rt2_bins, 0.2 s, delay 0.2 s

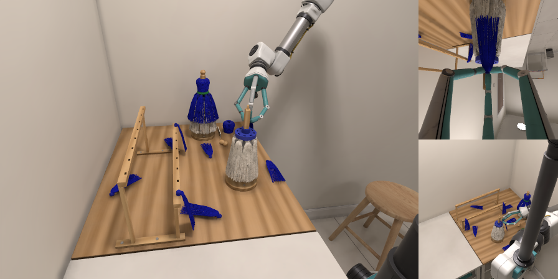R 390 -421 220, 54 69 -48, -55 72 43, 7, tips 0 -13 198, 9 4 198, -6 4 198. Base. Camera 760 143 518, -34 -80 -49, -92 38 1

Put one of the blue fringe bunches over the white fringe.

0 128 128 126 128 129 129 255 128 128 128 128 128 128 128 128 128 128 128 128
